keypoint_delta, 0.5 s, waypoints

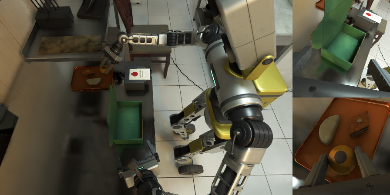R -237 804 670, -57 67 -47, -63 1 78, 52. L -37 646 157, -31 52 80, 93 0 37, 110. Base. Camera 846, 1 86 51, 100 -2 0

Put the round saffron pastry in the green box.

R559438411485514528510517534 L501500500498501500498500499 B500500500
